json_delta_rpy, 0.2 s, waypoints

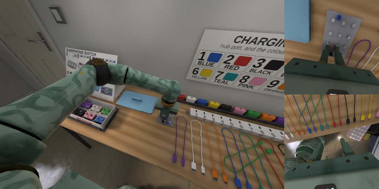R 304 -439 931, 1 0 -100, 0 -100 0, 56. L 521 12 784, 1 0 -100, -1 -100 0, 18. Base. Camera 195 28 1256, 67 24 -70, 34 -94 0

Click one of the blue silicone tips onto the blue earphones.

{"right": {"position": {"x": 0.9, "y": -0.2, "z": -0.2}}, "left": {"position": {"x": -0.8, "y": 0.5, "z": 7.4}, "rotation": {"roll": -0.1, "pitch": 0.3, "yaw": 0.0}}, "base": {"forward": 0.0, "left": -0.1, "turn_left": 0.0}}
